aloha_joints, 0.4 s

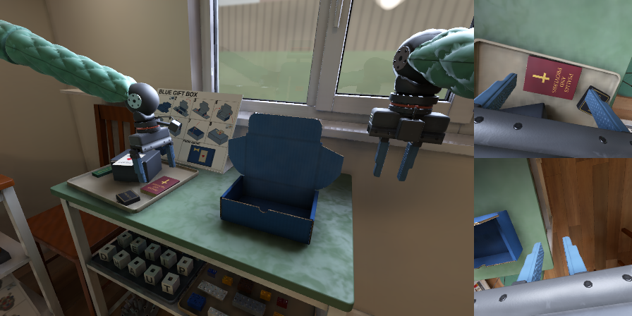R joints 108 59 -101 92 99 -94 24, 819 -453 931, 0 1 -100, 15 -99 -1, 32. L joints 119 39 -124 113 109 -61 -23, 712 119 826, 1 -13 -99, -100 -7 0, 109. Torso joints 466. Base. Camera 306 -401 1121, 80 48 -37, 52 -85 2
[2.076, 0.675, -2.163, 1.971, 1.894, -1.065, -0.393, 0.99, 1.881, 1.028, -1.758, 1.600, 1.731, -1.637, 0.417, 0.29, 0.466, 0.000, 0.000, 0.000]

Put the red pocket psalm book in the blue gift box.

[2.033, 0.664, -2.193, 1.974, 1.840, -1.011, -0.373, 0.99, 1.882, 1.029, -1.758, 1.602, 1.730, -1.636, 0.418, 0.29, 0.467, 0.000, 0.000, 0.000]
